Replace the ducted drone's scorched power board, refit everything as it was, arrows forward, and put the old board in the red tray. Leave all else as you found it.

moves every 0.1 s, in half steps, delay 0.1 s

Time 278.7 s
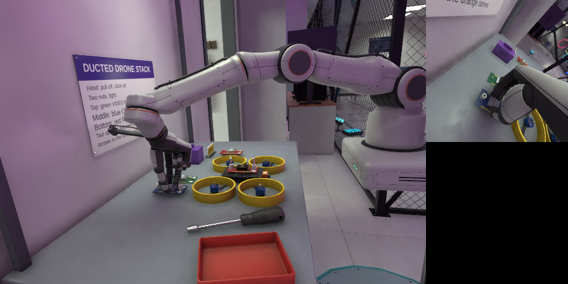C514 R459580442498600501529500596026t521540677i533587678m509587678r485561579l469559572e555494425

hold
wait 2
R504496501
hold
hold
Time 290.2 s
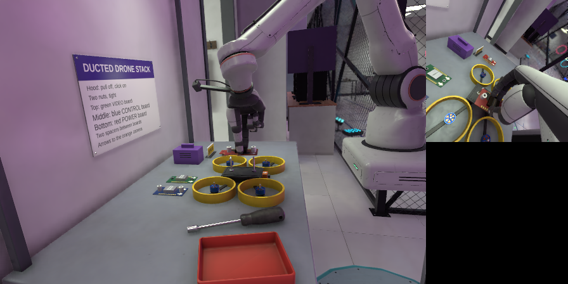C514 R520554438501600504522496597026t521540677i533587678m509587678r486561580l469559572e601438426

R488504391498492500500
R488504391498492500500
R489504396498492500500t503522494i499489497m499491497
R489504394496490499500
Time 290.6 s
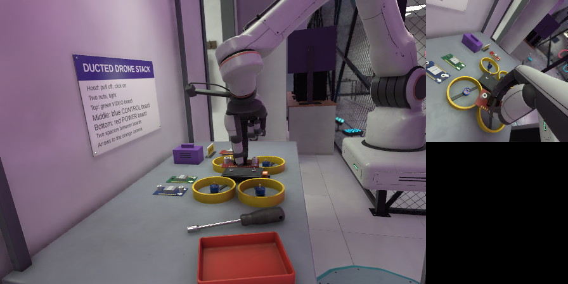C514 R516555414501600505516495599026t521540677i533587678m509587678r486561580l469559572e596443416

R488504393496490499500
R488502391498490502500
R487502395498492502500
R487502395496492501500
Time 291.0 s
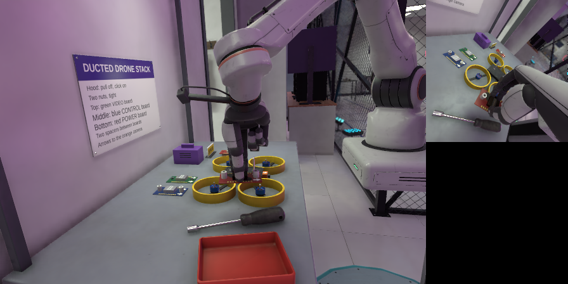C514 R513556391501600505510495599026t521540677i534587678m509588678r486561580l469559572e591450405

R488504393496490501500
R489506394498490500500
R488508393498492500500
R488516399496492501500
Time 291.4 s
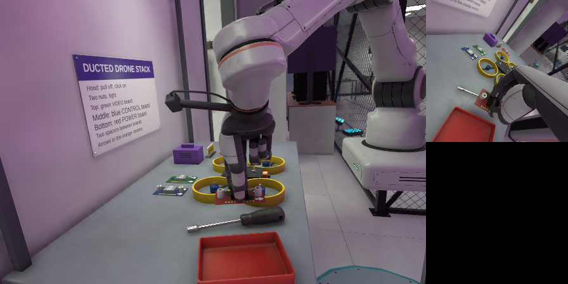C514 R510557367501600505504495600026t521540677i534587678m509588678r486561580l469559572e587463392

R491538425493494503500
R494560452493496503500
R496556479493496503500
R498536498
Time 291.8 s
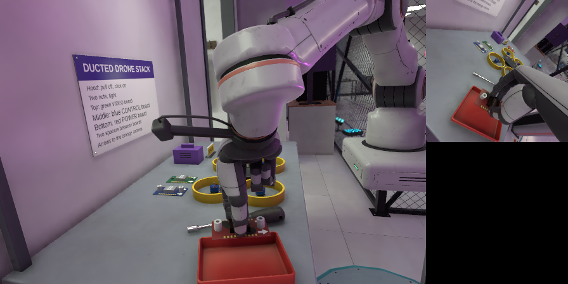C514 R508567352500600503500497600026t521540677i534587678m509588678r486561580l469559572e584473385

R499514504496500501500
hold
hold
hold
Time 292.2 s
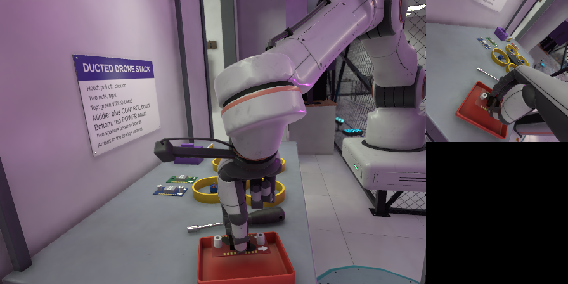C514 R508570351500600501499499600026t521540677i534587678m509588678r486561580l469559572e584473386

R502506500t503518496i498490497m499492497
R503516496t502516496i498491497m500493497
R503530496t502515496i498492497
R502538498t502514497m500494498
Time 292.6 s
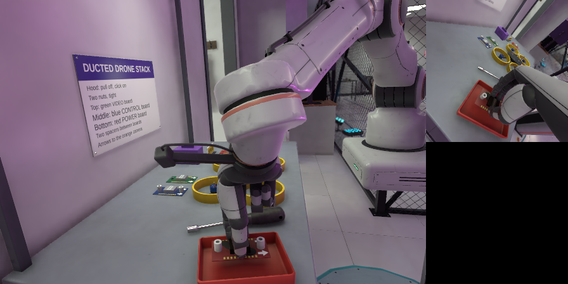C514 R508574351500600501499499600026t521540677i534587678m509587678r486561580l469559572e583475385

R502536500i499493498m499495498
R502528500t502513497
R502520500
R502512502
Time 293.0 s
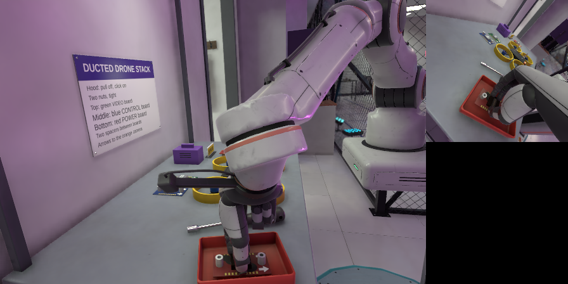C514 R508581350500600501499499600027t521540677i534587678m509587678r486561580l469559572e582478383

Rt501512497m500496498
Ri499493498
hold
Rm500496499
hold
R502500502
Rt501509498i499495499m500497499
R502498502t500503500i500498500m500499500
Rt500499500i500501500m500501500
Rt500499500i500501500
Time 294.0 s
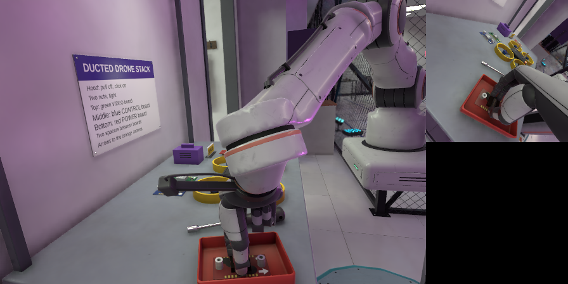C514 R508581350500600500499499600029t521538677i534588679m509588678r486561580l469559572e582478383

Rt500498500i500502500m500502500
Rt500498500i500503500m500503500
Rt500496500i500505500m500504500
Ri500505500
Rt500499500i500504500m500502500
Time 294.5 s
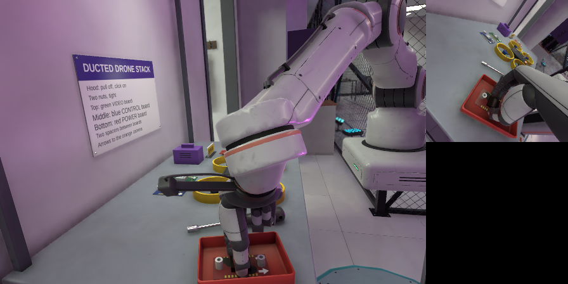C514 R508581351500600501499499600037t521534677i534592678m509592678r486561580l469559572e582478383

Rt500501500i500503500
Ri500501500
Ri500499500r501500500l499500500
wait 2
R502484500r499500500l501500500
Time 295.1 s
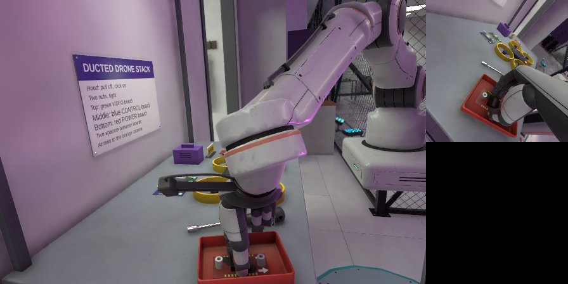C514 R508581351500600501499499600037t521535677i534594678m509593678r487561580l468559572e582478383

R502468500i500502500m500503500r499499502l501500502
R504444503t500501500i500503500r500496504l502498504
R503428505i500502500r500498508l501497508
R503414513r500499506l501498504
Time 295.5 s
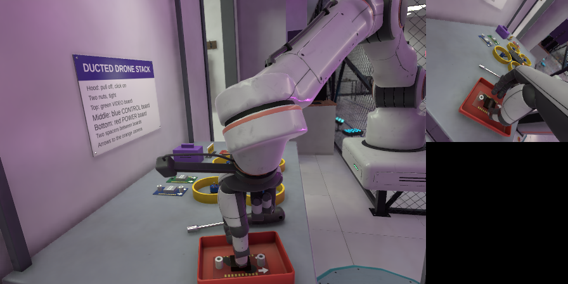C514 R508570351499600500499500600039t521536677i534596678m509596678r487557584l469557576e584473385

R504414527r499499504l501497505
R508436561500502500500t500501500r499500503l501498504
R512470590502504500500r500500503
R512490607502506498500r500500503
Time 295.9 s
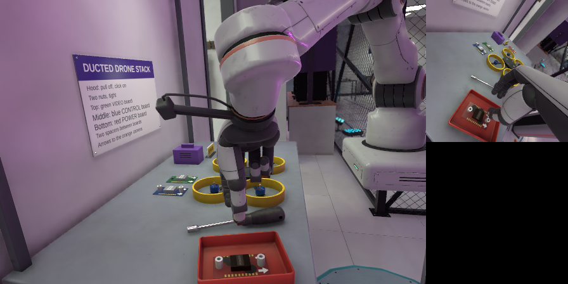C514 R509558363499600500500500600039t521536677i534596678m509596678r486557590l470555582e588460394

R512496609502506498500r500500503l500501502
R512498609502506500500r500500503
R515498605502506500500l500501502
R514498609502506498500
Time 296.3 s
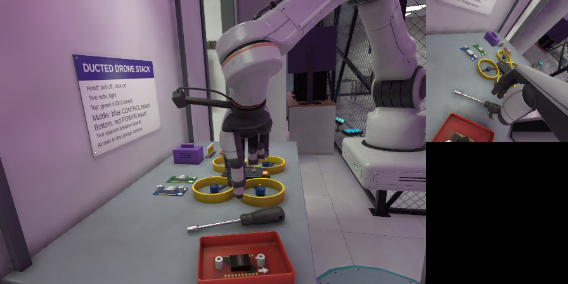C514 R512557386499600500504500600038t521537677i534596678m509596678r486557593l469555584e592449406

R514498609502506498500
R512498607504506501500
R512498609504506501500
R512498607502506498500
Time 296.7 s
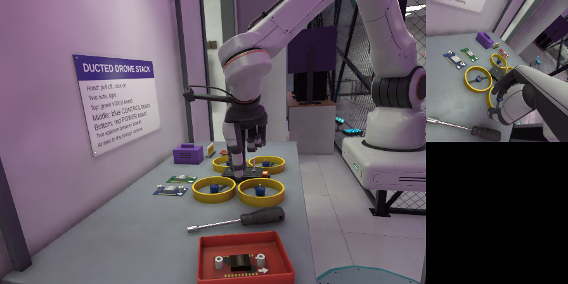C514 R515557409499600500508500600038t521537677i534596678m509596678r486557594l469556585e597442417

R512498607502506498500
R514498609504506501500
R514498609504506501500
R512498607502506498500
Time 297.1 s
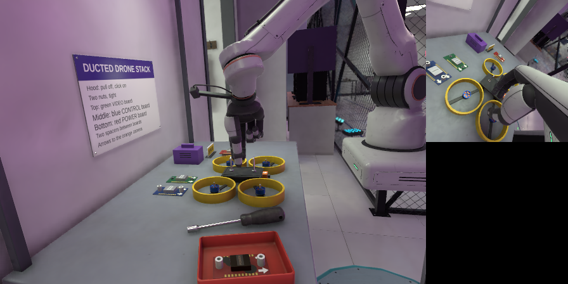C514 R517557429500600501512499599038t521537677i534596678m509596678r486557594l469556585e600439424

R512498607502506498500
R512498609504506501500
R512498611504506501500
R512498609504506501500
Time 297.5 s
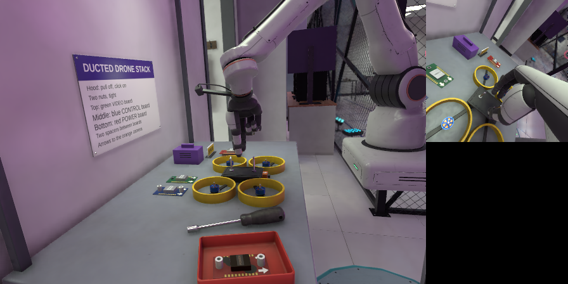C514 R520557453500600501516499599038t521537677i534596678m509596678r486557594l469556585e603436432

R512498607504506501500
R514498609504506501500
R512500609504504501500
R512500611502504500500
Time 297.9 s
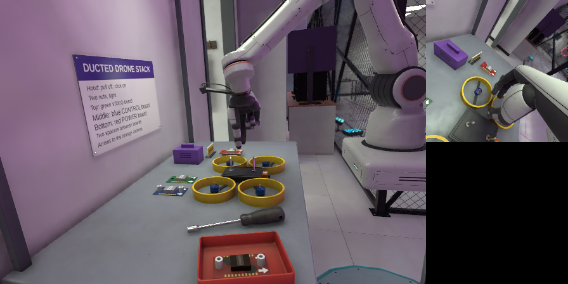C514 R523557479501600502520498598038t521537677i534596678m509596678r486557594l469556585e605435441

R512498607502506500500
R512498609504506501500
R512498607504506501500
R512498607504506501500
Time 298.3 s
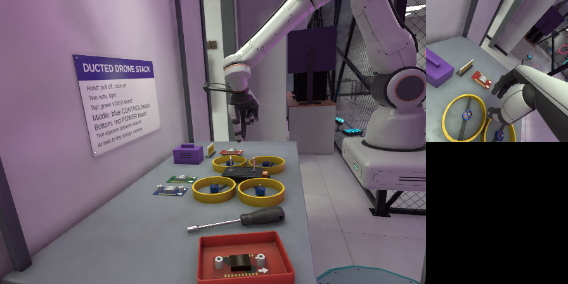C514 R526558502501600501524499597038t521537677i534596678m509596678r486557594l469556585e605435448

R512498609504506499500
R511500602504506499500
R508502588504504501500
R508506561
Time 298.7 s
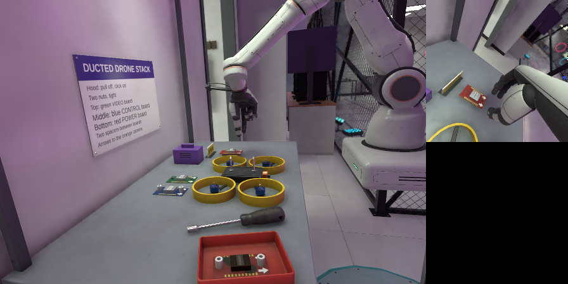C514 R529558523501600502528498596038t521537677i534596678m509596678r486557594l469556585e602438455

R505510536504502501500
R501506515
hold
hold
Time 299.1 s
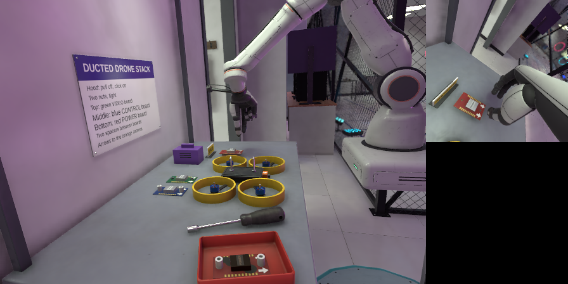C514 R529559528501600503529497596038t521537677i534596678m509596678r486557594l469556585e601439457

hold
hold
hold
R503500496
hold
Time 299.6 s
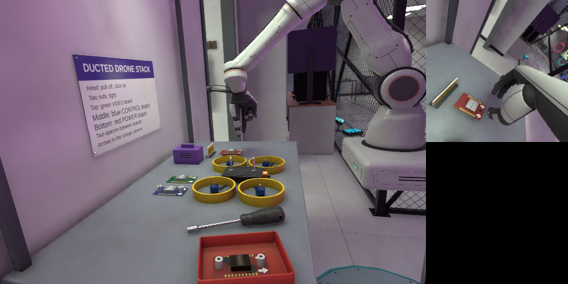C514 R529559528501600504529496596038t521537677i534596678m509596678r486557594l469556585e601439457

hold
hold
R494504501
R485514501
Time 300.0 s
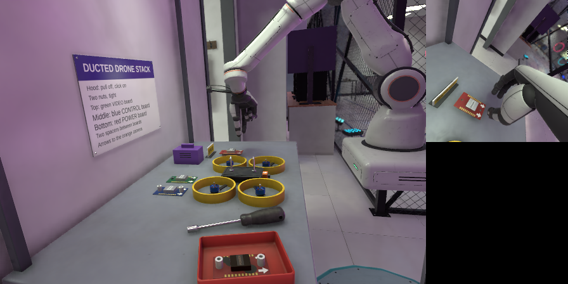C514 R529560528501600504529496596038t521537677i534596678m509596678r486557594l469556585e600439457

R475532503
R464544505
R460552504500498500500
R463550502
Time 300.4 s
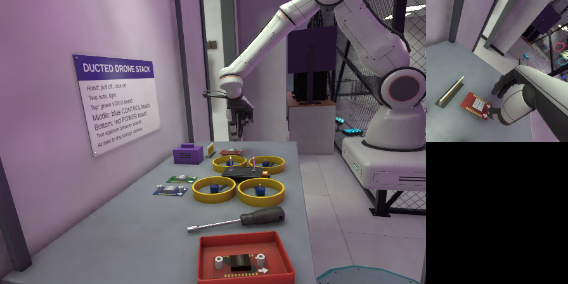C514 R522567529502600503529496596038t521537677i534596678m509596678r486557594l469556585e592445460

R477546501
R492540500
R500528500
R502518498
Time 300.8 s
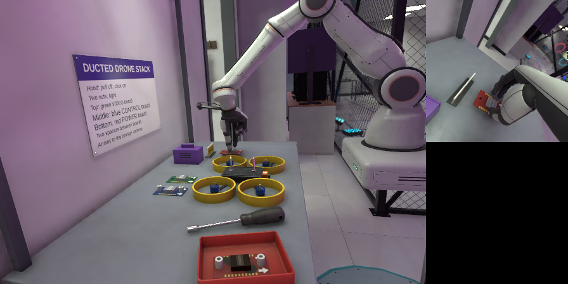C514 R518577529502600503528496596038t521537677i534596678m509596678r486557594l469556585e586450462

hold
hold
R502498500
Rt500505500i500496500m500497500
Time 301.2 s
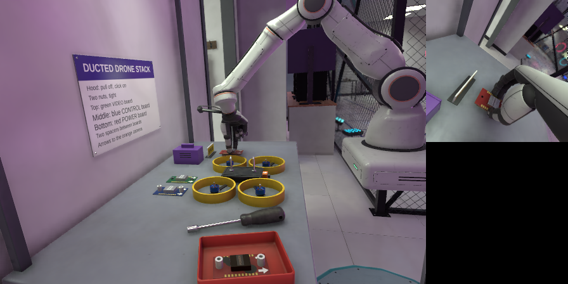C514 R518579529501600503528496596038t521537677i534596678m509596678r486557594l469556585e585450462

Rt500507500i500494500m500495500
Rt500507500i500494500m500495500
Rt500506500i500494500m500495500
Rt500504498i500498499m500499499
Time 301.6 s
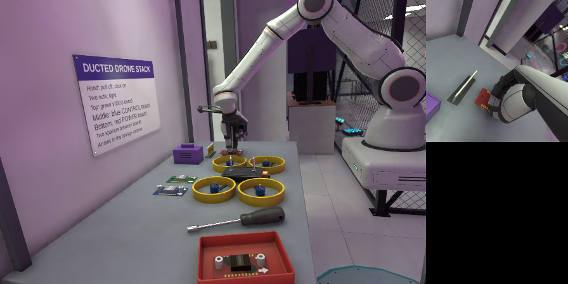C514 R518579529501600503528496596029t521541678i534591679m509592678r486557594l469556585e585450463

Rt501508497i499496498m500498498r500500498l501500497
Rt501510497m500497498r500500496l501501496
Rr500500496
Rr500500496l501501496
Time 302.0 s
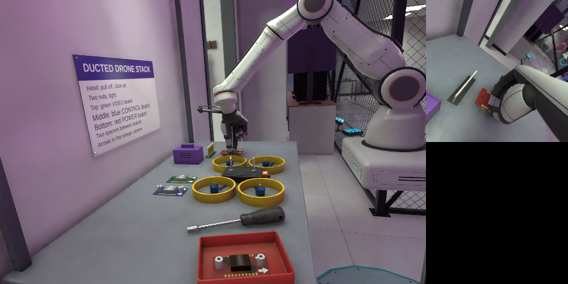C514 R518579529501600503528496596029t521541677i534591678m509592678r486557590l470556581e585450463

Rr500500496
Rr500500496l501501497
R502496500t502511498i499495499m499496499r500501496l500501497
R502490500t502514497i499494499m499494499r500501496l500501497
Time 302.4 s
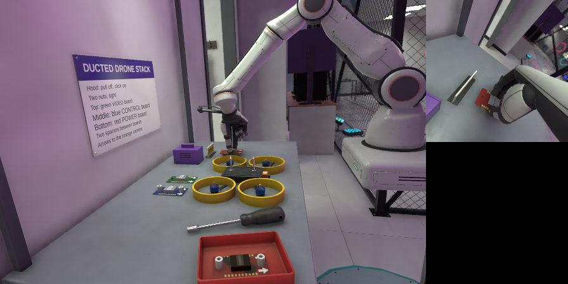C514 R518579529501600503528496596029t521542677i534591678m509592678r486557586l470558577e585450463

R500478500m499494498r500501496l500501497
R500458498t502515496i499493498r499501496l500501497
R502440498l500501497
R503420496r499502498
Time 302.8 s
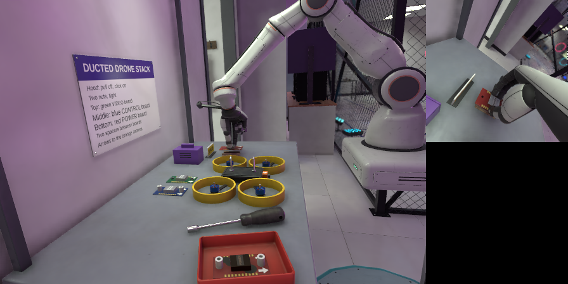C514 R518571529501600504528496596028t520542677i534590678m509592678r486558581l469559573e589447461

R505412487t503515496
R507426455
R512454423r500502499
R514480405500502500500
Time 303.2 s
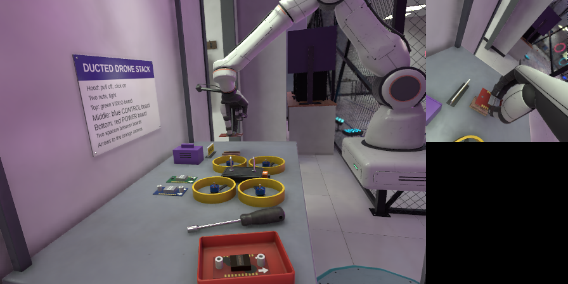C514 R519556520501600504528496596028t521542677i534590678m509592678r486560580l469559572e597440455

R515494399
R517500399
R517500397
R517500397496502497500
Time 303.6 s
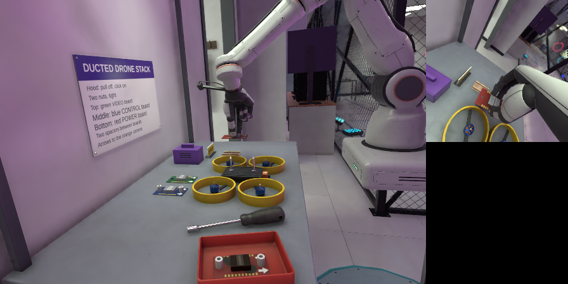C514 R522555498500600505529495596028t521542677i534590678m509592678r486561579l469559572e602437446

R515502397
R516502395
R518502395498502500500
R517500397
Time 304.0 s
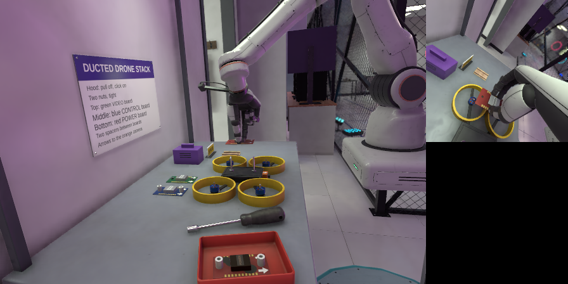C514 R525555476501600505531495595028t521542677i534590678m509592678r486561579l469559572e604435439

R516500401
R515504407
R513508417
R509516447496502499500
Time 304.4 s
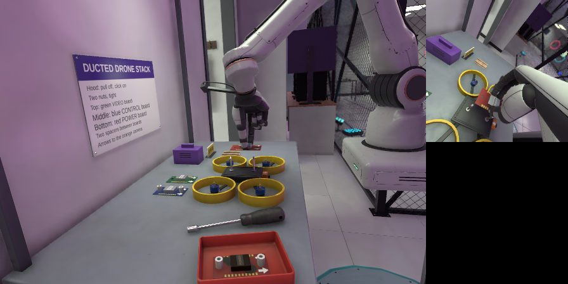C514 R527556456501600505531495595028t521542677i534590678m509592678r486561579l469559572e605435434

R505520477
R503514495
hold
hold
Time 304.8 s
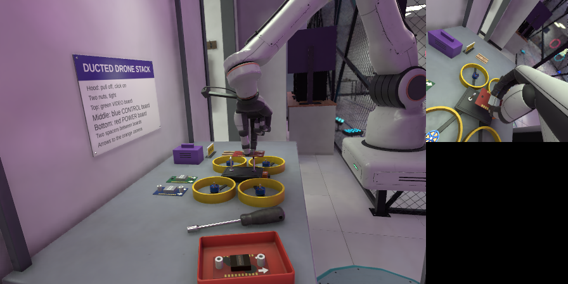C514 R528559453501600504532496595028t521542677i534590678m509592678r486561579l469559572e604436433

hold
hold
R502498502
R501498504
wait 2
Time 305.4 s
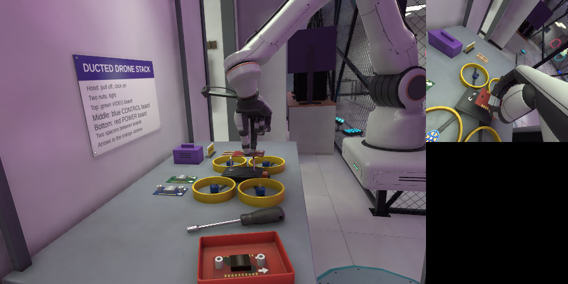C514 R528559453501600503532497595028t521542677i534590678m509592678r486561579l469559572e604436433

hold
R495500505498498502500
R488500510
R481500510498500502500
R482502508
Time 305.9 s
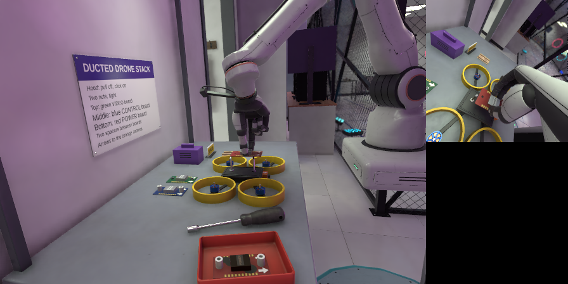C514 R525559454500600502531498595028t521542677i534590678m509592678r486561579l469559572e603436433

R486504507
R491502504
R498504502
R502506502
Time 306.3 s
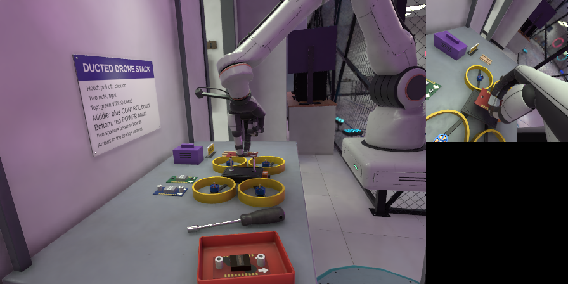C514 R522560455500600502531498595028t521542677i534590678m509592678r486561579l469559572e600437433

R502506502
R502504500
R502502500
R502502500
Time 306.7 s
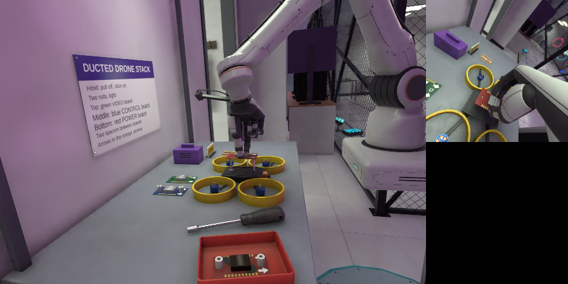C514 R522561455500600502531498595028t521542677i534590678m509592678r486561579l469559572e599438433

hold
hold
hold
R504500503500500502500
R504502503
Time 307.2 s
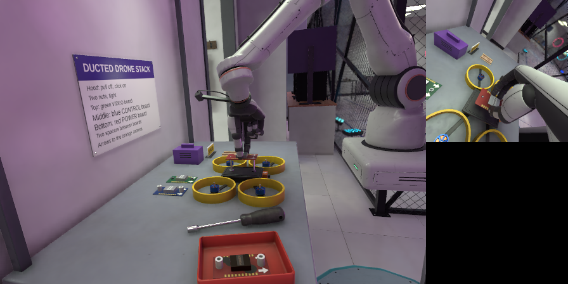C514 R522562455500600502531499595028t521542677i534590678m509592678r486561579l469559572e599438433

R504502501500500502500
R502504500
R502504500
hold
